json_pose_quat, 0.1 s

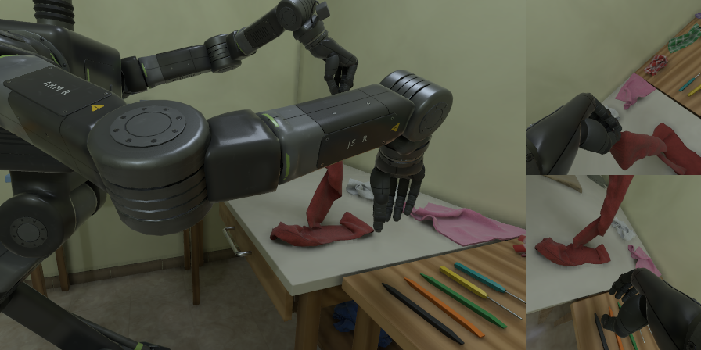R 608 -240 938, 0 0 -100, 53 85 0, 37, tips 15 21 124, 21 73 125, 4 73 125, -12 73 122, -28 75 109. L 620 27 1139, 9 1 -100, -99 -10 -9, 0, tips 14 -38 123, 21 -47 124, 3 -47 125, -13 -47 122, -27 -49 109. Base. Camera 335 -689 1139, 14 96 -26, 99 -13 4
{"right": {"position": [0.608, -0.240, 0.938], "rotation": [0.001, -0.275, -0.961, -0.001], "gripper": 0.037, "thumb": [0.015, 0.021, 0.124], "index": [0.021, 0.073, 0.125], "middle": [0.004, 0.073, 0.125], "ring": [-0.012, 0.073, 0.122], "little": [-0.028, 0.075, 0.109]}, "left": {"position": [0.620, 0.027, 1.139], "rotation": [0.031, -0.740, 0.671, -0.030], "gripper": 0.000, "thumb": [0.014, -0.038, 0.123], "index": [0.021, -0.047, 0.124], "middle": [0.003, -0.047, 0.125], "ring": [-0.013, -0.047, 0.122], "little": [-0.027, -0.049, 0.109]}, "base": [0.000, 0.000, 0.000]}

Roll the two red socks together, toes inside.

{"right": {"position": [0.608, -0.240, 0.937], "middle": [0.004, 0.072, 0.125], "ring": [-0.012, 0.072, 0.121], "little": [-0.027, 0.076, 0.109]}, "left": {"position": [0.622, 0.034, 1.159], "rotation": [0.028, -0.708, 0.705, -0.034], "thumb": [0.019, -0.066, 0.109], "index": [0.019, -0.031, 0.116], "middle": [0.005, -0.038, 0.120]}, "base": [0.000, 0.000, 0.001]}
